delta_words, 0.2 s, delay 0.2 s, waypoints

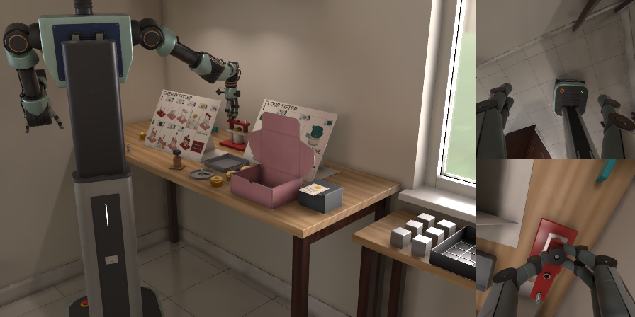R -41 646 2546, 0 100 0, 38 1 93, 18, tips 0 -17 145, 12 19 146, -12 16 146. L -901 637 2328, 0 100 0, 95 0 31, 126, tips 0 75 145, 12 -74 147, -12 -74 147. Base. Camera 796, 0 32 95, 100 1 0

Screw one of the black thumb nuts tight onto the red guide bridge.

R left 3 away 2 cw 54 close 15t500512495i500489496m500492497 L left 1 tipaway 0 B500500500
